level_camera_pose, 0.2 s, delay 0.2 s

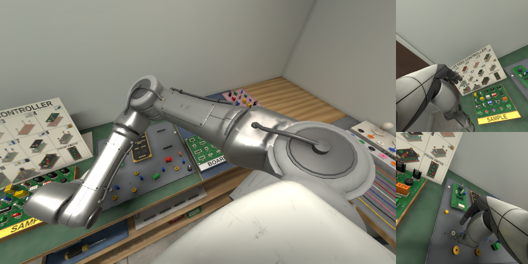R -365 572 220, 0 100 4, -6 -4 100, 12, tips 15 32 134, 16 72 136, 7 47 80, -11 43 72. L -597 218 109, 0 100 0, 63 0 -77, 104, tips 9 10 133, 25 -112 135, 6 -113 135, -11 -113 131. Base. Head -39 48. Camera 634, 0 75 66, 100 0 0
R409643305500600504494496600012t500500500i500500500m500500500r500500500 L351554277500600500563500423104t500500500i500500500m500500500r500500500 B500500500 E500500

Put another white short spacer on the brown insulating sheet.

R409645305t500499500i501500500 E501500
